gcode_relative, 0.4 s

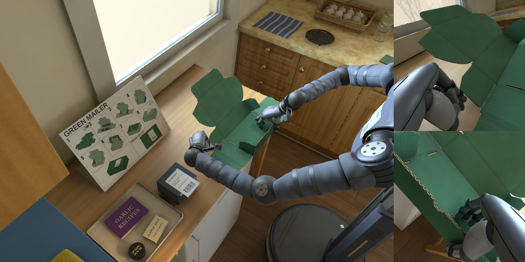R 471 -62 911, -11 -3 -99, 97 23 -11, 51, tips 15 15 124, 21 76 125, 3 86 124, -12 77 122, -28 79 109. L 653 182 910, -9 -53 -85, -71 63 -32, 0, tips 21 -44 80, 17 -46 124, 6 -44 74, -10 -40 66, -23 -39 60. Base. Camera 210 882 1957, 38 -53 -76, -81 -58 0

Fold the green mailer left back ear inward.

T1 G91 G1 X0.0 Y0.0 Z0.0 A0.0 B0.0 C0.0 S51.2
T1 M100 (thumb) 0.1 -2.3 1.3
T2 G91 G1 X-25.7 Y-11.3 Z30.1 A-4.6 B3.2 C2.5 S0.0
